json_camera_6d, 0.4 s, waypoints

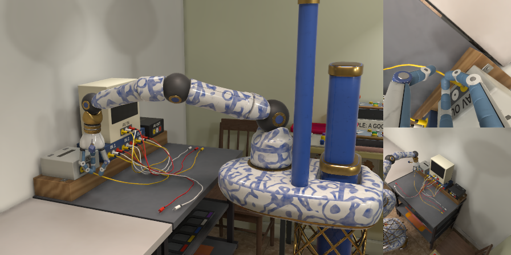R -363 157 1477, -7 96 28, -95 -15 27, 16, tips 0 -34 147, 7 0 142, -7 0 145. Base. Camera 608, -2 -97 -25
{"arm": {"position": [-0.363, 0.157, 1.477], "rotation": [-0.303, 0.243, -0.922, -0.950, -0.150, 0.272], "gripper": 0.016, "thumb": [0.000, -0.034, 0.147], "index": [0.007, 0.000, 0.142], "middle": [-0.007, 0.000, 0.145]}, "base": [0.000, 0.000, 0.000]}

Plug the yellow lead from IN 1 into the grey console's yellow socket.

{"arm": {"position": [-0.365, 0.155, 1.475], "rotation": [-0.333, 0.241, -0.911, -0.938, -0.187, 0.293], "gripper": 0.014, "thumb": [0.000, -0.034, 0.147], "index": [-0.007, -0.002, 0.134], "middle": [0.003, 0.000, 0.140]}, "base": [0.000, 0.000, 0.000]}
